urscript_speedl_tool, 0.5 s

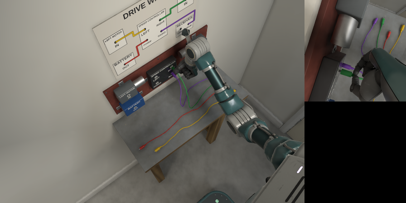R 7 909 603, -73 68 -9, 61 71 35, 0, tips 15 37 107, 19 52 108, 7 45 63, -10 42 56, -22 41 51. Base. Camera 1112, -10 89 45, 99 12 0

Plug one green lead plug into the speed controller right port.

speedl(in_tool([0.016, -0.002, 0.005, 0.00, 0.00, 0.00]), a=5)
rq_move(255)
set_thumb([0.000, 0.000, 0.000])
set_index([0.000, 0.000, 0.000])
set_middle([0.000, 0.000, 0.000])
set_ring([-0.001, 0.002, -0.002])
set_little([0.000, 0.000, 0.000])
set_base([0.000, 0.000, 0.000])
